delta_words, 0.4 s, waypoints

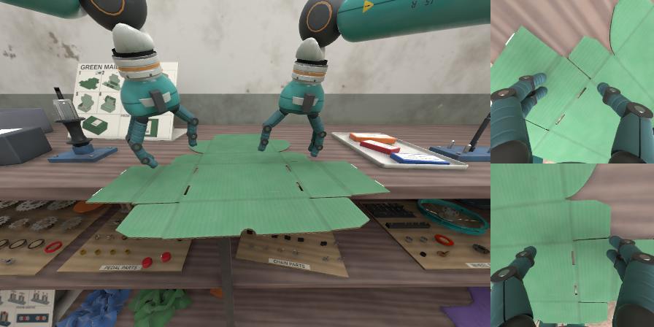R 106 133 379, -7 98 21, 100 7 2, 110, tips 0 -65 146, 12 63 147, -12 62 147. L -160 123 338, 0 95 31, 75 -21 63, 77, tips 0 48 145, 12 -46 147, -12 -47 146. Base. Head 0 25. Camera 181, 0 42 91, 100 0 0

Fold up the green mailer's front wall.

R left 50 down 1 near 38 tipnear 9 ccw 2 tipright 3 open 2t500500500i500501500m500502500 L right 46 near 102 tipaway 1 ccw 19 tipright 7 open 1t500500500i500500500m500499501 B500500500
